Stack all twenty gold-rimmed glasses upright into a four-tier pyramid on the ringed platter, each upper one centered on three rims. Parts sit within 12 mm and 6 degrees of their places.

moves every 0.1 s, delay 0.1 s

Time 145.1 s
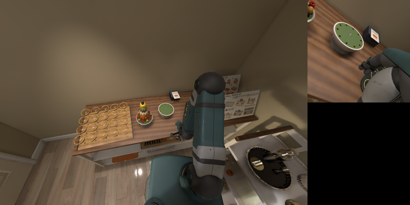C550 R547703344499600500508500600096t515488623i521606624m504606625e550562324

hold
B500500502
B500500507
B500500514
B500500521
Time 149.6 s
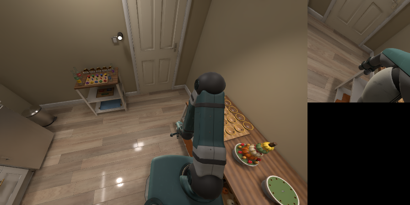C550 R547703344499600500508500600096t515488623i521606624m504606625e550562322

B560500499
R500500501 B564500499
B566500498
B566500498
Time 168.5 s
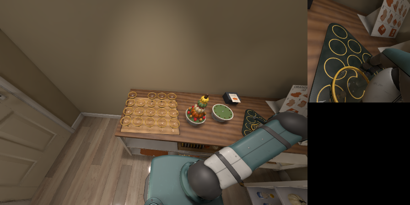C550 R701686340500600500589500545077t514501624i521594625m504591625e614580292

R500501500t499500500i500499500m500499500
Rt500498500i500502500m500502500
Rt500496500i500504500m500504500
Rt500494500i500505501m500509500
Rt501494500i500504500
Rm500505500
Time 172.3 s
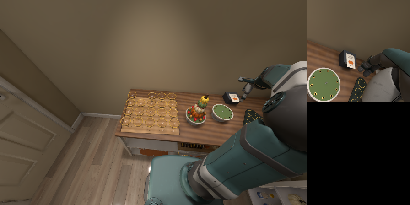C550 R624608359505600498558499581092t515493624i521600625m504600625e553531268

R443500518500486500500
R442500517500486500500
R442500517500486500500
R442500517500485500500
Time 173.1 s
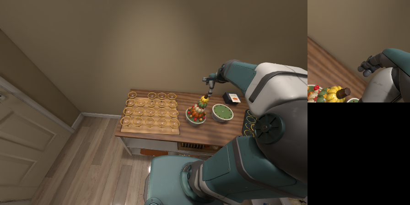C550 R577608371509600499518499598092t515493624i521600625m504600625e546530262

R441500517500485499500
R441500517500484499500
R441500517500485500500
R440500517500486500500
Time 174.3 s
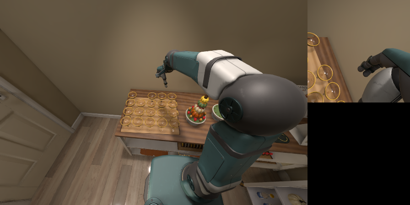C550 R506607390512599506457500590092t515493624i521600625m504600625e538533281

R441501515501489499500
R442500515501490500500
R442500515501490500500
R442502514501490500500
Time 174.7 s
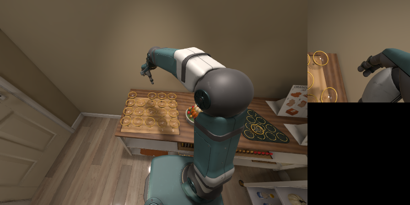C550 R482607396512599509443500582092t515493624i521600625m504600625e529539292

R444508514501491500500
R447517514501492500500
R453529512501493500500
R461540509501494500500
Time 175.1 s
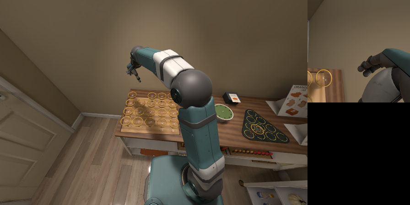C550 R459612402512599511432500574092t515493624i521600625m504600625e518548303

R470547507501496500500
R477551506501497500500
R482554505501498500500
R486555503500498500500
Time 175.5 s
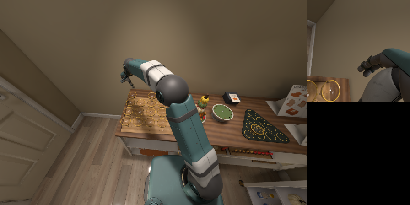C550 R447633405512599512428500569092t515493624i521600625m504600625e510558311

R490556502
R493556502
R495556501
R496556500501499500500
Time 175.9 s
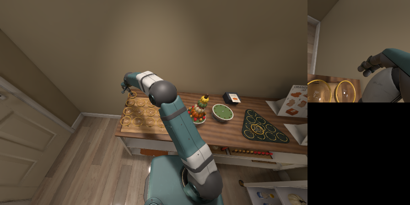C550 R443657406512599512427501568092t515493624i521600625m504600625e505569317

R498549500
R499537500
R500522500
R500509499
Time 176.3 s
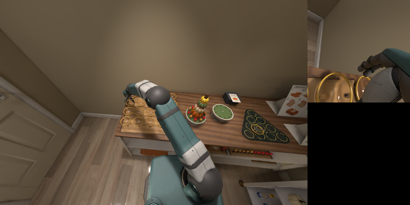C550 R442676406512598513426500568092t515493624i521600625m504600625e502577321

hold
hold
R500500500
R500505500
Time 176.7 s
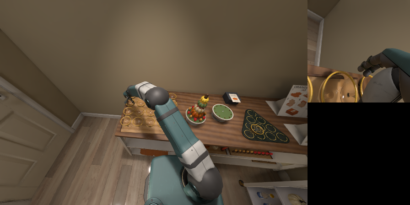C550 R442677406512598513426500568092t515493624i521600625m504600625e502578321

R500513500
R500519500
R500520500
R500514500
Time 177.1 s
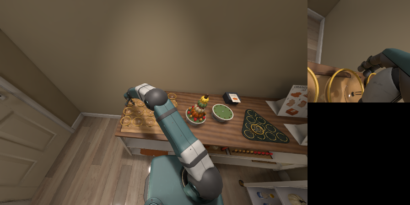C550 R442684406512598513426500568092t515493624i521600625m504600625e501582322

hold
R500501500
hold
hold
Rt500505500i500494500m500495500
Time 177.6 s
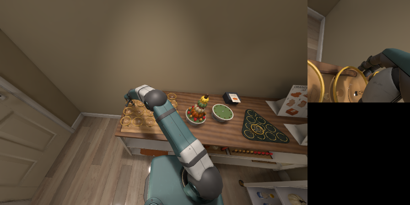C550 R442686406512598513426500568092t515493624i521600625m504600625e500583323

hold
Rt500505500i500494500m500495500
Rt500505500i500494500m500495500
Rt500505500i500494500m500495500
Rt500501500i500499500m500495500
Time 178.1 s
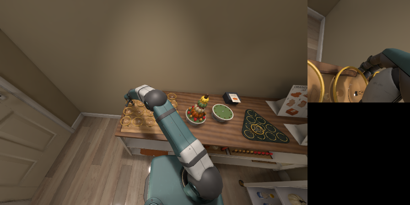C550 R442686406512598513426500568078t515499624i521592625m504592625e500583323

Rt500499500m500495500
Rt500501500i500498500m500500501
Rt500510501i500493501m500499500
Rt500518501i500488501m500497500
Rt501523500i500486500m500493499
Rt501521500
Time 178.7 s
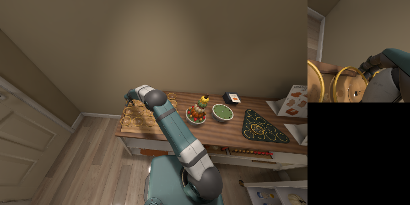C550 R442686406512598513426500568075t515501624i521591625m504591626e500583323

hold
hold
R501485500i499486500
R501469500
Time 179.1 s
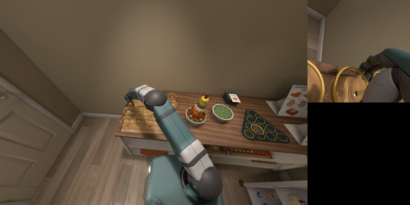C550 R442684406512598513426500568075t515501624i521591625m504591625e501581322

R500454500
R501446499
R504443500500501500500
R510444502500502500500
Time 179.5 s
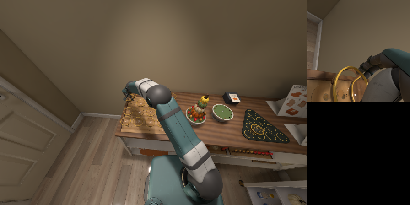C550 R443662406512598513427500568075t515501624i521591625m504591625e505569317

R521449505500503500500
R532457508500505500500
R543471510499507500500
R551484512499508500500
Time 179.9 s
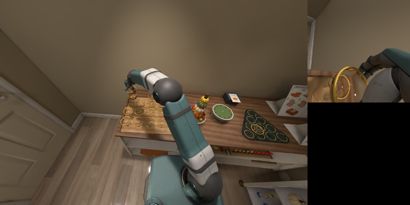C550 R455644409512598512432500573075t515501624i521591625m504591625e513559313

R555494513500509500500
R557498513500509500500
R557498513500509499500
R557498514500509500500
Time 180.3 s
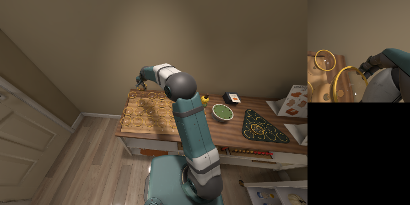C550 R479642415514598510442500582075t515501624i521591625m504591625e522554313

R557499514500510500500
R558498514500510500500
R558497513500509499500
R557498513500509499500
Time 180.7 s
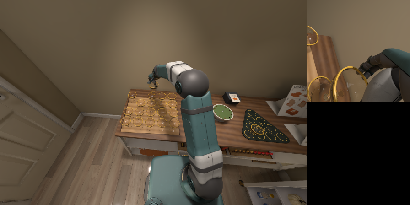C550 R506642421516598508456500590075t515501624i521591625m504591625e531553314

R557498512500510500500
R558498511500510500500
R559498510500510500500
R558498508500509500500
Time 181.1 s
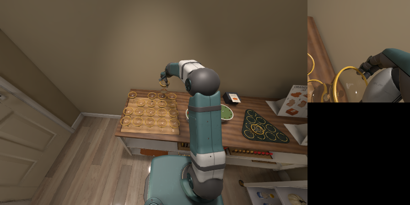C550 R527641425516599506469500595075t515501624i521591625m504591625e539553316

R559498507500509500500
R559498505500509500500
R559498503500509500500
R559498502500509500500
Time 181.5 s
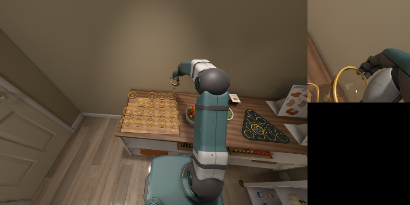C550 R552641428517599503482500598075t515501624i521591625m504591625e548554317

R559498500500510500500
R559498498500510500500
R559498495500509500500
R558497494500509499500
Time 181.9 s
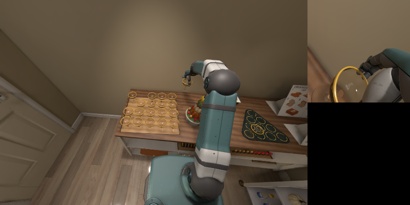C550 R576640427517599500497500600075t515501624i521591625m504591625e556556318

R558498491500509499500
R557498489500509500500
R557498487500509500500
R557498486500509500500
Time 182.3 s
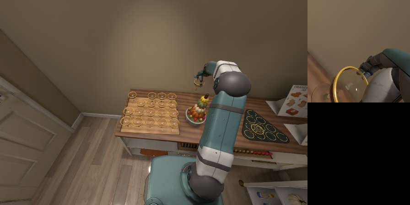C550 R601639423517599498511501599075t515501624i521591625m504591625e565557317

R556498483501509500500
R555498481501509500500
R555497478500509500500
R554497477500509500500
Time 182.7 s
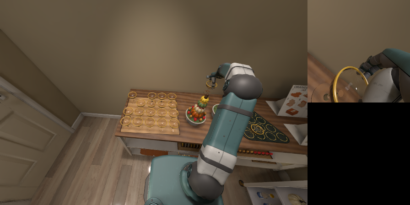C550 R624638416516599496525500597075t515501624i521591625m504591625e574558314

R553498475500509500500
R552498473500509499500
R551498470500509499500
R549498469500509500500
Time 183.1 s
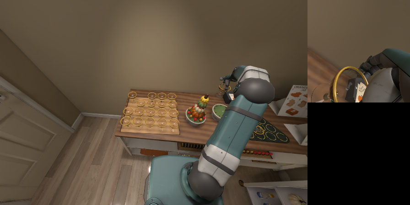C550 R646638405516599494538500593075t515501624i521591625m504591625e582560311

R548498467500509500500
R547498466500509500500
R546498464500509500500
R545498462500509500500
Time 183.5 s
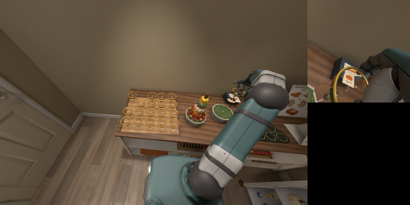C550 R666637391514599491550500586075t515501624i521591625m504591625e590561306

R544498461500509499500
R543498460500509499500
R543498459500509500500
R542498459500509500500
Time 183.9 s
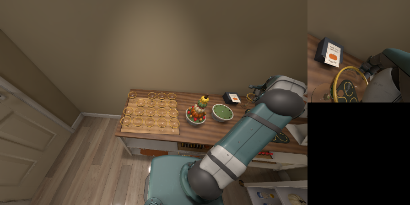C550 R685637374513599490562500579075t515501624i521591625m504591625e597562300

R542498460500508500500
R542498460500508500500
R542498460500508500500
R541499459500508500500
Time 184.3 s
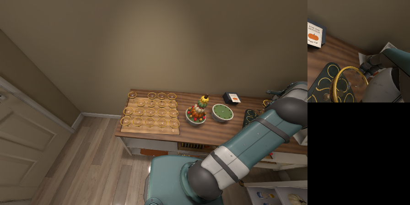C550 R703636357512599488571500570074t515501624i521591625m504591625e605568295

R541505460500508499500
R539514463500507499500
R531530470500506500500
R522543478500504500500
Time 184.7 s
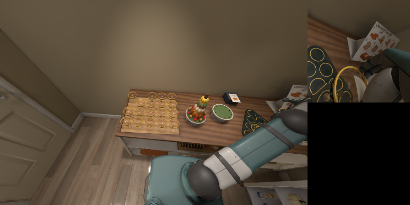C550 R719643342510599487578500562074t515501624i521591625m504591625e614578291

R513551486500502499500
R507554493500501499500
R503556497
R501554499
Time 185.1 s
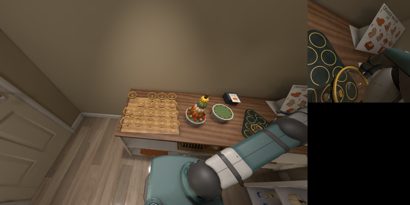C550 R723666339510598486580500560074t515501624i521591625m504591625e619590291

R499543500t502519500m500494500
R499530500
R499515500
R500505500
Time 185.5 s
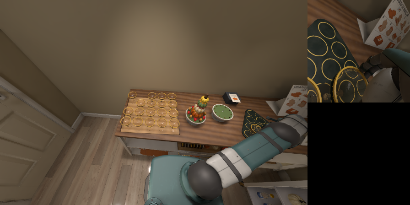C550 R723680338510598486580500560074t516501625i521591625m504591625e621597291

hold
hold
hold
hold
R500505500
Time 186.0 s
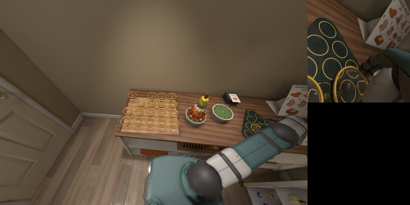C550 R723680339511598486580500560075t516501624i521591625m504591625e621597292

R500512500
R500514500
R500512500t500519500
R499507500
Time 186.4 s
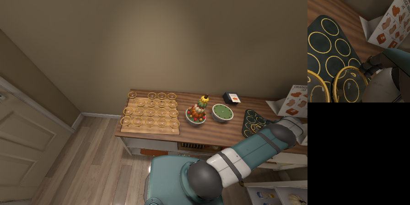C550 R723686339510598486580500560075t516501624i521591625m504591625e622601292

hold
hold
hold
R500500500
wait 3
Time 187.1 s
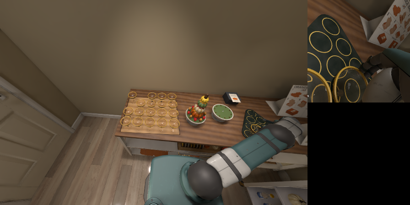C550 R723686339511598486580500560075t516501624i521591625m504591625e622601292

R500500500
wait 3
Rt499513500i500491500m500496500
Rt500504500i500497500m500499500
Rt500499500i500501500m500501500
Rt501497500i500504500m500504500
Rt500495500i500507500m500507500
Rt500493500i500510500m500509500
Rt500495500i500506500
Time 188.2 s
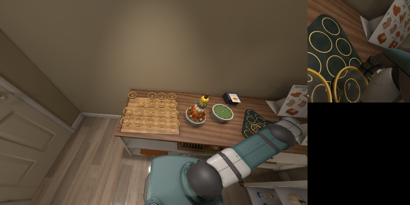C550 R723686339511598486580500560085t515496624i521596625m504596626e622601292

Rt500498500m500503500
Rt500501500
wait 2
R500498500
R500486500
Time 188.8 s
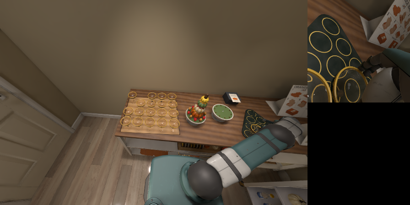C550 R723686339511598486580500560092t515493624i521600625m504600626e622601292

R499472499
R499457499
R498449500
R498444501
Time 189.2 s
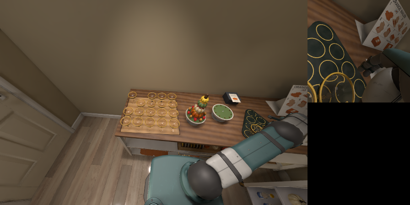C550 R723669338511598486580500560092t515493624i521600625m504600626e619590291

R497443501
R496443501
R495443502
R494444502
